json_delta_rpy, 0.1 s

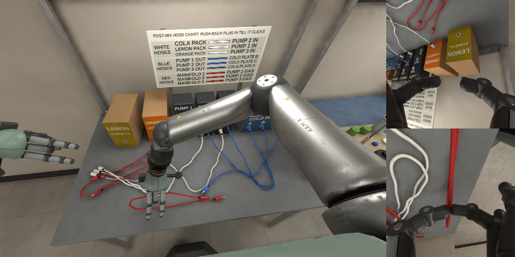R 365 124 105, -21 29 -93, -97 -21 15, 0, tips 0 -10 129, 23 77 146, 0 7 132, -23 77 145. L 492 391 332, 55 -39 -74, 57 82 -1, 25, tips 0 22 129, 23 -101 130, 0 -21 130, -23 -101 131. Base. Camera 133 -7 737, 66 -9 -74, -13 -99 0

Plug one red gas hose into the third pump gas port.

{"right": {"position": {"x": -0.6, "y": 13.6, "z": -10.2}, "rotation": {"roll": 0.0, "pitch": 0.2, "yaw": -1.7}}}
